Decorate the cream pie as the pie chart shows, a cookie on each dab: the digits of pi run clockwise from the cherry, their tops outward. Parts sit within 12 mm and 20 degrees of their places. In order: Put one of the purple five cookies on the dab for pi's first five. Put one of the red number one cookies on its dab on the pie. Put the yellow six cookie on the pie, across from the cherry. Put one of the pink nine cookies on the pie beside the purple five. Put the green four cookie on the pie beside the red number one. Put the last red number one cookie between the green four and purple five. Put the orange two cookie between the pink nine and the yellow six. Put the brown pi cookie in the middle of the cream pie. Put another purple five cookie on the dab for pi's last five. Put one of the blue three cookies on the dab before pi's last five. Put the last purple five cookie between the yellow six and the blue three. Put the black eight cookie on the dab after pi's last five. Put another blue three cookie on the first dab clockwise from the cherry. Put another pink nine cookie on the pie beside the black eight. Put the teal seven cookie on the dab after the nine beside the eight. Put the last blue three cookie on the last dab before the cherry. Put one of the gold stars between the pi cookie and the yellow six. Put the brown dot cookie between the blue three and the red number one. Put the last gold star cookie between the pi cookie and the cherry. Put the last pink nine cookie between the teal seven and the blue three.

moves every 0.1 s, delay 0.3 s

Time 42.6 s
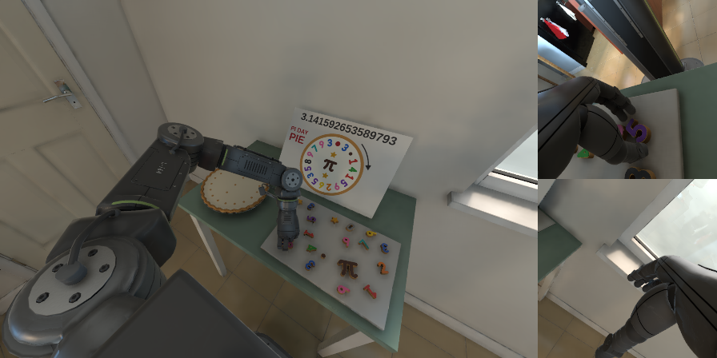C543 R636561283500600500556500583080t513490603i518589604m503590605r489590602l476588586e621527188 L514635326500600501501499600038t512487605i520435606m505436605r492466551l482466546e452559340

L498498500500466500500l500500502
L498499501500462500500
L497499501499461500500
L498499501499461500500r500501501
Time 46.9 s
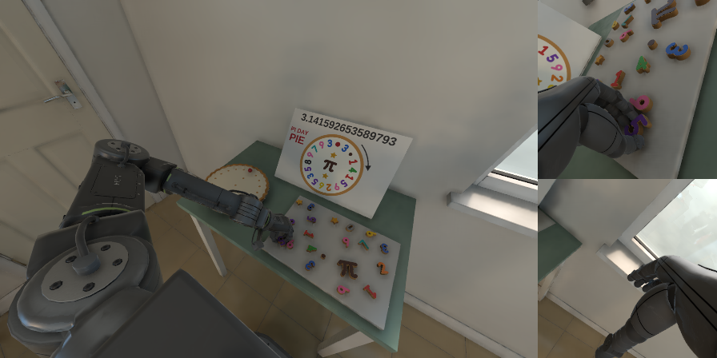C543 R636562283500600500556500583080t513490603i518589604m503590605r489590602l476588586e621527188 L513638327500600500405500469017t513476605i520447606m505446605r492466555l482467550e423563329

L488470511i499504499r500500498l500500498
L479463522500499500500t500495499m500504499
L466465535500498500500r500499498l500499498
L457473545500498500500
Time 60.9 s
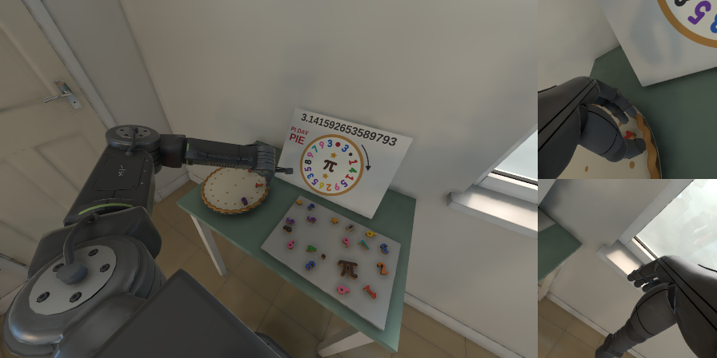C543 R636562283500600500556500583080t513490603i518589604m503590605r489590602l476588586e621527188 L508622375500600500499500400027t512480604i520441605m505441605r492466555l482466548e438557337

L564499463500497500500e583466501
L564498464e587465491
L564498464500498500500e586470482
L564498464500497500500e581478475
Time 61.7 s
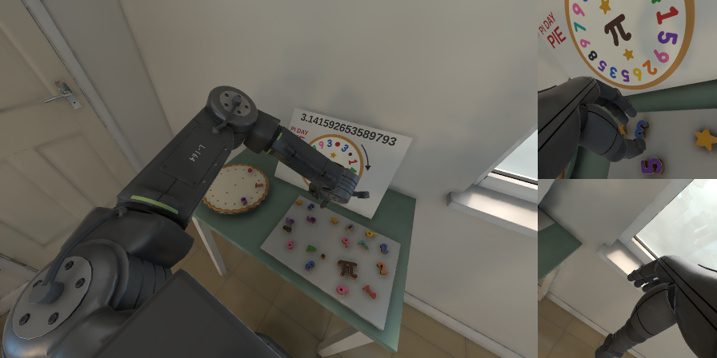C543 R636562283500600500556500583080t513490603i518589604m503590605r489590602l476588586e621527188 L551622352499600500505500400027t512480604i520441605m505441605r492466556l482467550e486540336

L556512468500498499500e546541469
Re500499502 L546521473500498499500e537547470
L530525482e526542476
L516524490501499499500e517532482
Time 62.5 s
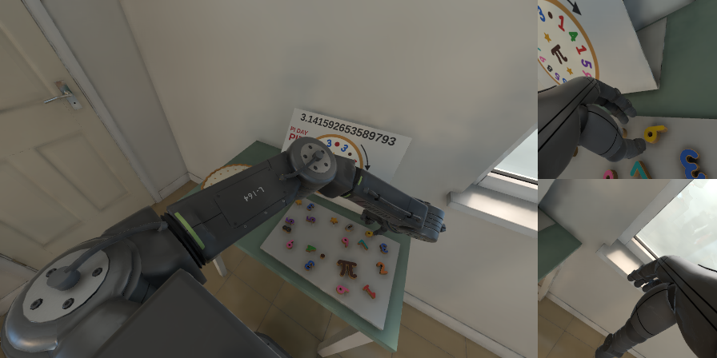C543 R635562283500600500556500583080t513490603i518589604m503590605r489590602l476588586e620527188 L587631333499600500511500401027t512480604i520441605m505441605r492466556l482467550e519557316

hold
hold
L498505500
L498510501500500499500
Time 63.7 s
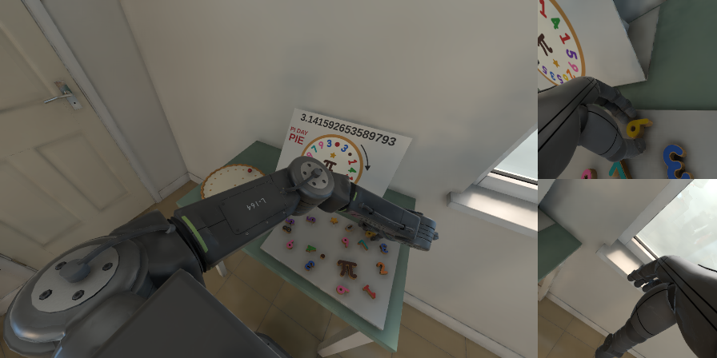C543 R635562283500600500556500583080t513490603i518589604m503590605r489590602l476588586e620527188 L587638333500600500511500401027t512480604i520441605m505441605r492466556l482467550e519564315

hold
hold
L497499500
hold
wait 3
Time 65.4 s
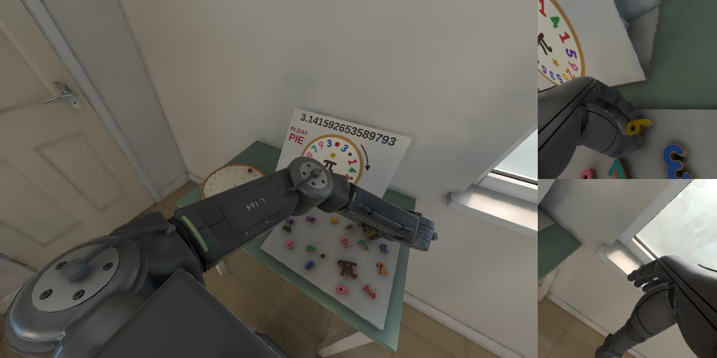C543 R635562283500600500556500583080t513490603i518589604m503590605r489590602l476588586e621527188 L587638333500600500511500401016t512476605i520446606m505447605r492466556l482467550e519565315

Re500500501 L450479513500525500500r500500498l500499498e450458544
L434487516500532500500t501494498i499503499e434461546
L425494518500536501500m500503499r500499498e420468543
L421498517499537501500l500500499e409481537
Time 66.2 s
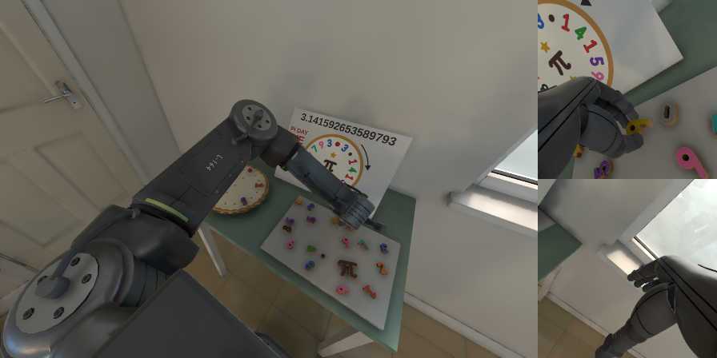C543 R636562283500600500556500583080t513490603i518589604m503590605r489590602l476588586e621527188 L556629341500600501458501409014t512475604i520447605m505448605r492465550l482466546e479545339

L423486518500537500500e393508475
L425485518500537500500e406504466
L428485518500536500500e424500463
L432490518500534499500e439505464
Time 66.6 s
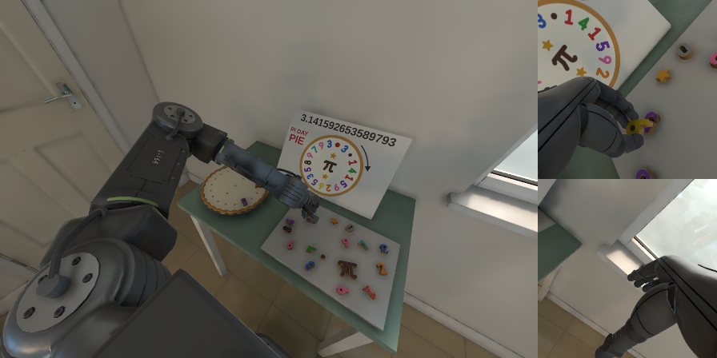C543 R636562283500600500556500583080t513490603i518589604m503590605r489590602l476588586e621528188 L530627347500600500422500437014t513475605i520447605m505448605r492465550l482466546e439549337

L434494517500532499500e452510468
L431497518500533500500e463512470
L427497518499536500500
L425497518499538499500
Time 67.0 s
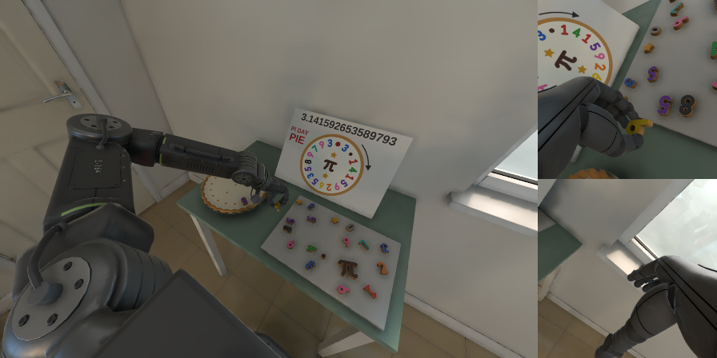C543 R636562283500600500556500583080t513490603i518589604m503590605r489590602l476588586e621527188 L505622353499600500403499474014t513475605i520447605m505448605r492465550l482466546e416551325

L425498518499538499500
L429499517499536499500
L435502515499533500500
L450505512499526500500
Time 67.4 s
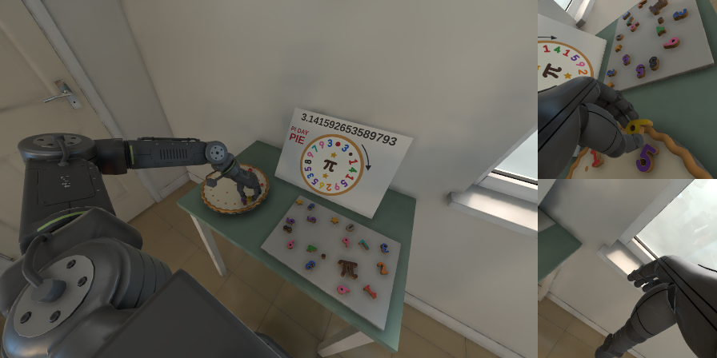C543 R636562283500600500556500583080t513490603i518589604m503590605r489590602l476588586e621527188 L480622359499600500401499516014t513475605i520447605m505448605r492465550l482466546e407553317

L465508508500519500500
L481507504500511501500
L491504501
hold
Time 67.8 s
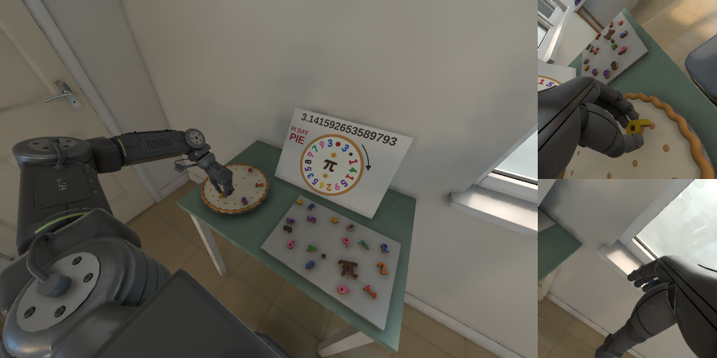C543 R636562283500600500556500583080t513490603i518589604m503590605r489590602l476588586e621527188 L461623364501600500412501547014t513475605i520447605m505448605r492465550l482466546e408554317

hold
L500499499500500500500
hold
hold
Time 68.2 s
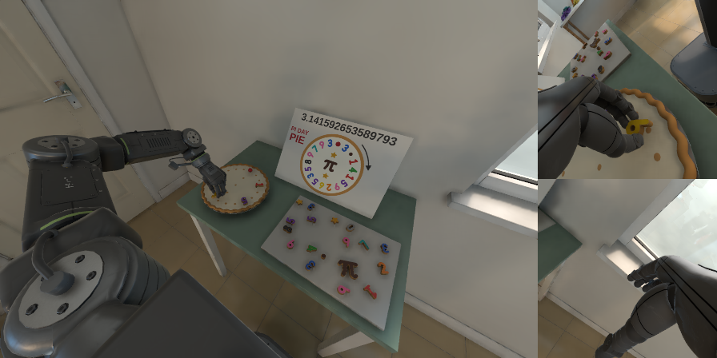C543 R636562283500600500556500583080t513490603i518589604m503590605r489590602l476588586e621527188 L456625365500600500417500556014t513475605i520447605m505448605r492465550l482466546e409554319

L501505499500496500500
L502510498500492500500
L502513498500491500500
L502511498500493500500
L501509499
L501506499
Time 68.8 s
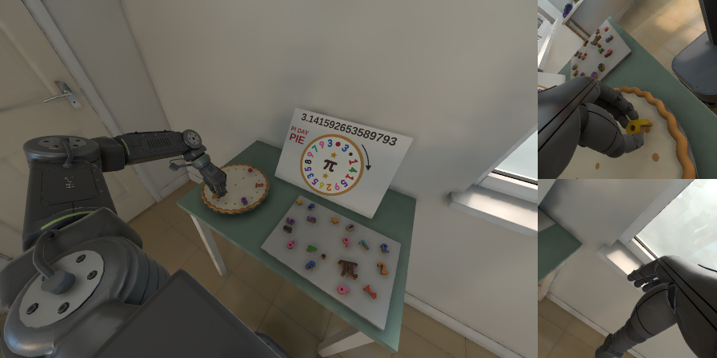C543 R636562283500600500556500583080t513490603i518589604m503590605r489590602l476588586e621527188 L457626365500600500415500553014t513475605i520447605m505448605r492465550l482466546e409554319

L500503499
hold
hold
hold
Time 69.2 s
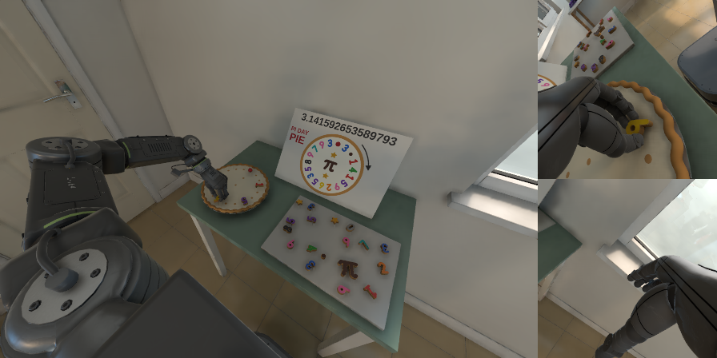C543 R636562283500600500556500583080t513490603i518589604m503590605r489590602l476588586e621527188 L457630365500600499412500547014t513475605i520447605m505448605r492465550l482466546e409555319

hold
hold
L501499498
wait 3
Lt501495499m500501500
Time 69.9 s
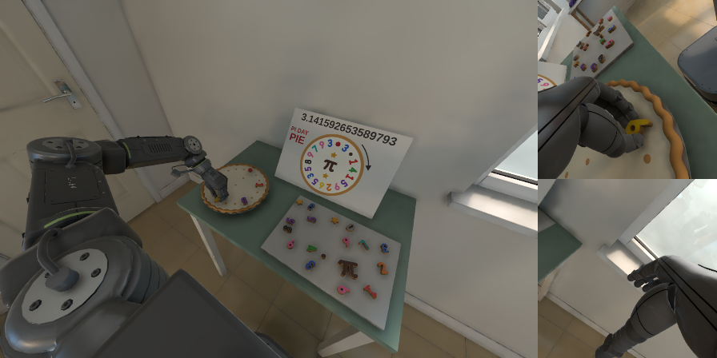C543 R636562283500600500556500583080t513490603i518589604m503590605r489590602l476588586e621527188 L457630365500600500412500547014t513475605i520447605m505448605r492465550l482466546e409555319

L500498499t500498500i500501500
Lt500501500i500499500m500499500
L500497499t500501500i500498500m500499500
Lt500502500i500498500m500498500
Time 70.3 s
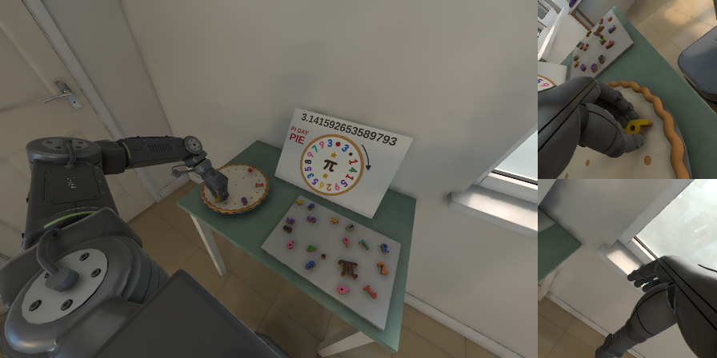C543 R636562283500600500556500583080t513490603i518589604m503590605r489590602l476588586e621527188 L457630365500600500412500547015t512475605i520447605m505448606r492465550l482466546e409555319

L500497499t500503500i500497500m500497500
L500494499t500505500i500495500m500494500r500500501l500500501
L500491499r500500502
L500486499r500500503l500500502
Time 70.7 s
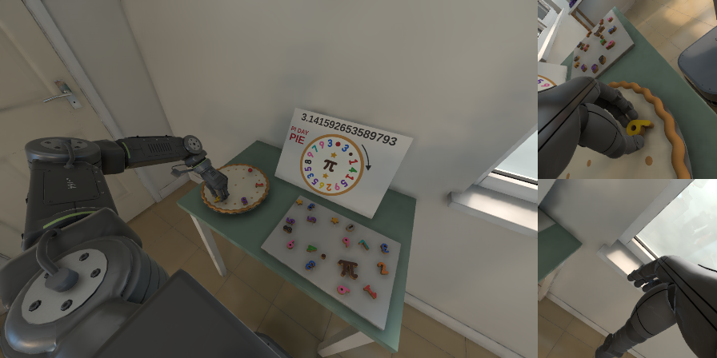C543 R636562283500600500556500583080t513490603i518589604m503590605r489590602l476588586e621527188 L457630365500600500412500547018t512477605i520445605m505446606r492465550l482466546e409555319

L502483498l500500502
L511483492500501500500
L522486484r499500502l500500501
L536491475500502500500l500500501
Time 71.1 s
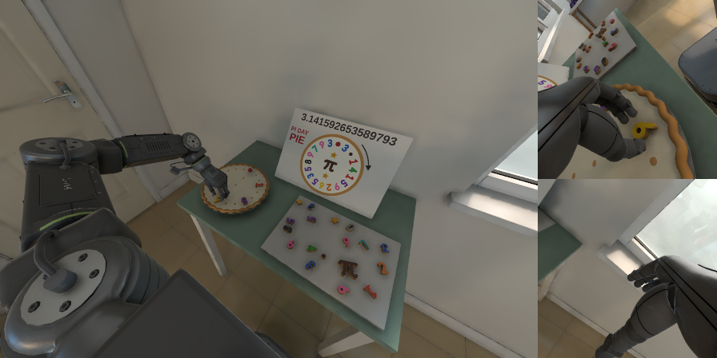C543 R636562283500600500556500583080t513490603i518589604m503590605r489590602l476588586e621527188 L458625365500600500412500547028t512481605i520441605m506440606r492465553l482466547e408554317

L546494468500503500500l500500501
L554497462500504500500r500501501
L557498460500504499500e511497512
L559499459500504499500e516496516
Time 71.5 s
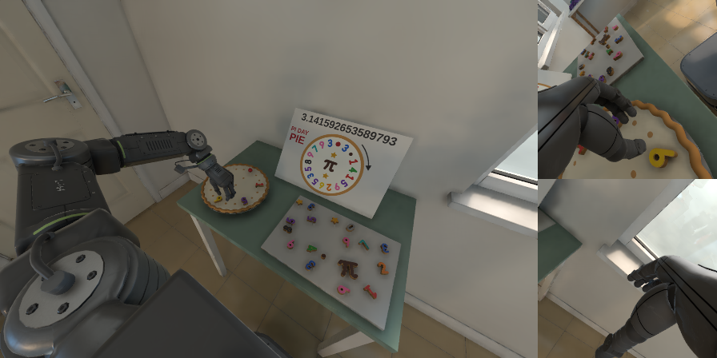C543 R636562283500600500556500583080t513490603i518589604m503590605r489590602l476588586e621527188 L466622359500600500413500549028t512481605i520440605m506440606r491465554l482466549e407554316

L559499458500504499500e522496521
L559500458500504499500e526496523
L559500458500503499500e533496525
L559502459499503499500e539496527
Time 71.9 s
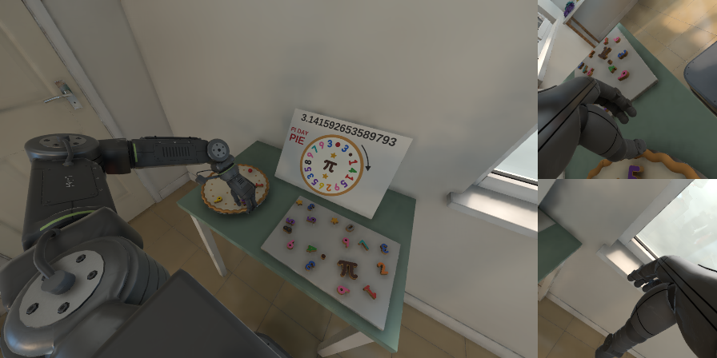C543 R636562283500600500556500583080t513490603i518589604m503590605r489590602l476588586e621527188 L486622346499600500415499553028t512481605i520440605m506440606r491466555l482466549e410554320

L557506460499504499500e545497528
L551514464
L542521470500503499500
L528524479500502499500
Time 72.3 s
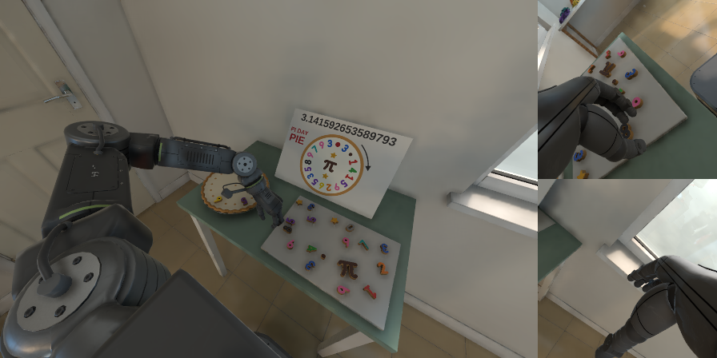C543 R636562283500600500556500583080t513490603i518589604m503590605r489590602l476588586e621527188 L506623332499600500417499556028t512481605i520440605m506440606r491466555l482466549e420552328

L516523488500502499500
L506516494
hold
hold
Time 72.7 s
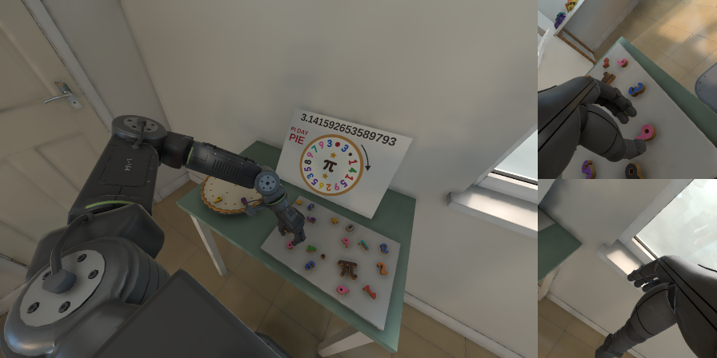C543 R636562283500600500556500583080t513490603i518589604m503590605r489590602l476588586e621527188 L520630323500600500419500559028t512481605i520440605m506440606r491466555l482466549e436554336

hold
hold
hold
hold
L499500500
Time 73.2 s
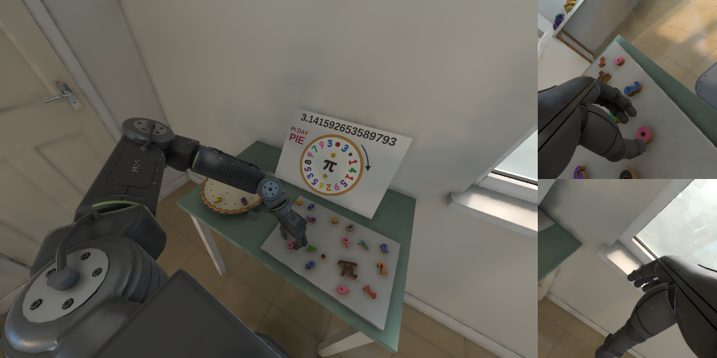C543 R636562283500600500556500583080t513490603i518589604m503590605r489590602l476588586e621527188 L521632322500600500420500560028t512481605i520440605m506440606r491466555l482466549e437555337

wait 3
L499505500
L498510500
L498513500501499500500
L498512500
L499509499
L499506499
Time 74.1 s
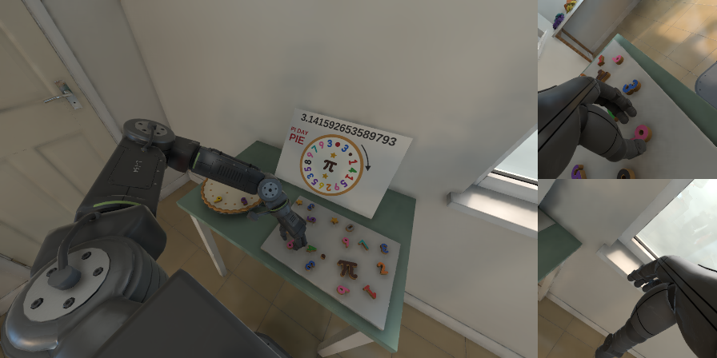C543 R636562283500600500556500583080t513490603i518589604m503590605r489590602l476588586e621527188 L520635323500600500420500560028t512481605i520440605m506440606r491466555l482466549e438556337

L500503499
hold
hold
hold
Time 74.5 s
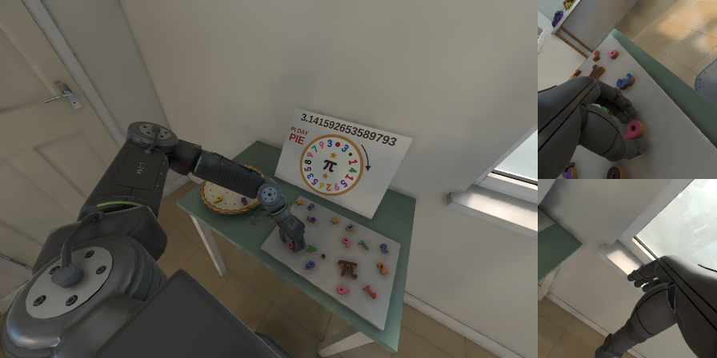C543 R636562283500600500556500583080t513490603i518589604m503590605r489590602l476588586e621527188 L520638323500600500419500559028t512481605i520440605m506440606r491466555l482466549e438557337

Lt500494500i500505500m500506500l501501501
hold
Lt500494500i500505500m500506500
Li499503500
Lt501495499i499503500m500503499r500500499l500500499
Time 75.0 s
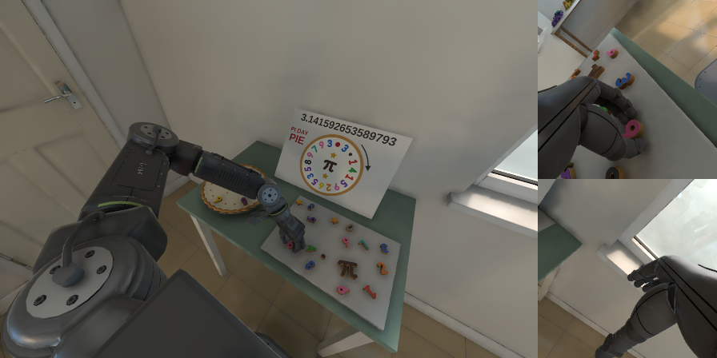C543 R636562283500600500556500583080t513490603i518589604m503590605r489590602l476588586e621527188 L520638323500600501419500559023t512479605i520443605m506443606r491466555l482467550e439558337

Li499502499r500500498l500500498
L498495500t501494498i500503499m500504498
L497487501t500495499m500504499r500500497l500500498e496493499
L490477506500497500500l500499498e487487496
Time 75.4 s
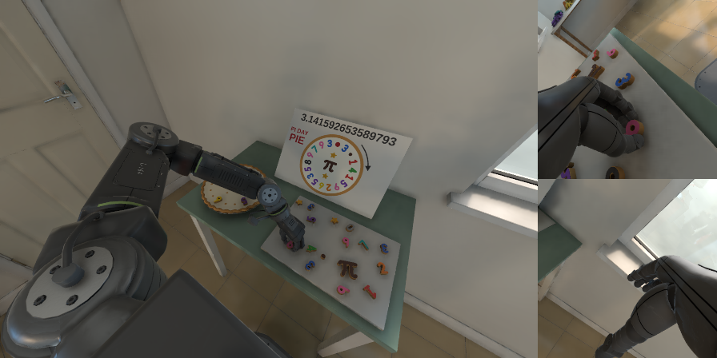C543 R636562283500600500556500583080t513490603i518589604m503590605r489590602l476588586e621527188 L520638323500600501419500559016t513475605i520446606m506447606r491466555l482467550e439558337

L481469513500493500500
L467468523500489500500
L455472532500486500500
L445479538499485500500t500494499r500499499
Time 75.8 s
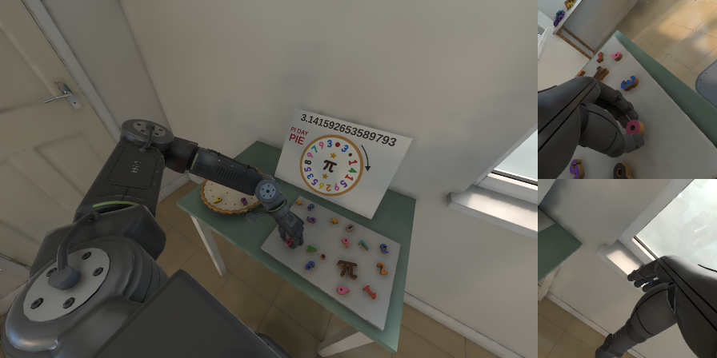C543 R636562283500600500556500583080t513490603i518589604m503590605r489590602l476588586e621527188 L517632325500600501417500556015t513475605i520447605m506448606r492466552l482467547e434554335

L441485542500484500500t500493498l500500499
L440490543500484501500
L439494543500483501500r500499499
L441498541500484501500i499503499
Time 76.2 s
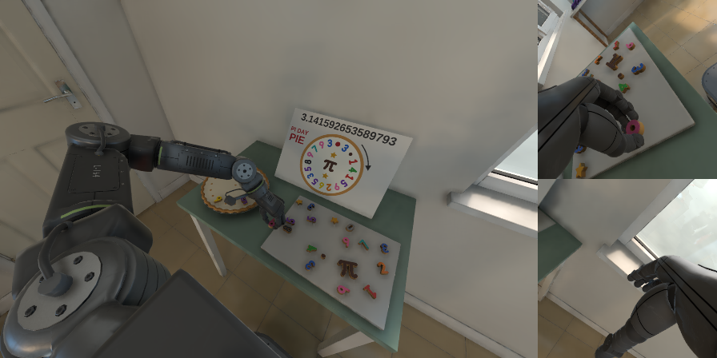C543 R636562283500600500556500583080t513490603i518589604m503590605r489590602l476588586e621527188 L503624335501600500410500543015t513475605i520447605m506448606r492466551l482466546e420552328

L446501538500485501500
L455505532500488501500
L467508524500490501500
L479509514
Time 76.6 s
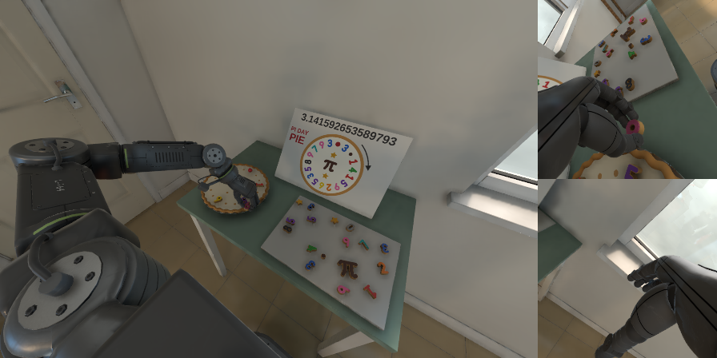C543 R636562283500600500556500583080t513490603i518589604m503590605r489590602l476588586e621527188 L483622350500600500403500525015t513474605i520447605m506447606r492465550l482466546e407554316

L490506506
L497502501501499500500
hold
hold
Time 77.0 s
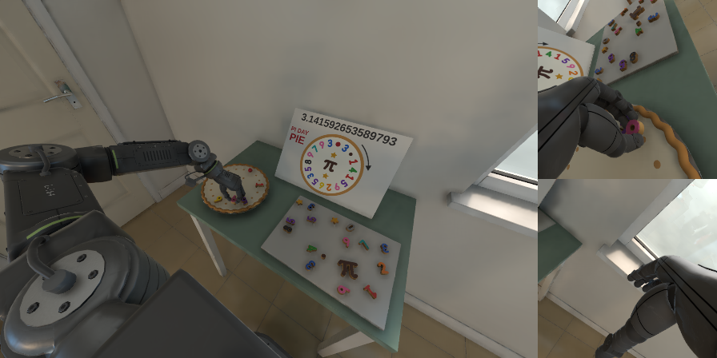C543 R636562283500600500556500583080t513490603i518589604m503590605r489590602l476588586e621527188 L472624358500600500401500515015t513474605i520447605m506448606r492465550l482466546e404554313

hold
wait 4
L500505499500499500500
L500510499500498500500
L500513499
